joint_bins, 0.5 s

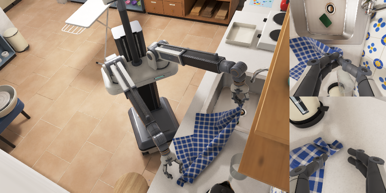R joints -10 86 261 0 -47 99, 872 -28 962, 62 11 -78, 6 -99 -9, 47, tips 0 -32 145, 12 31 147, -12 32 146. L joints 25 109 260 0 -97 -160, 679 469 1177, 19 9 -98, 69 70 20, 0, tips 0 7 145, 12 -4 146, -12 -4 147. Torso joints 689. Camera 1329 -107 2336, -62 4 -78, 28 94 -17

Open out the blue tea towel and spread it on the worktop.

116 154 115 129 44 99 94 128 128 128 128 128 128 128 128 128 119 125 133 129 131 137 0 128 128 128 128 128 128 128 128 128 128
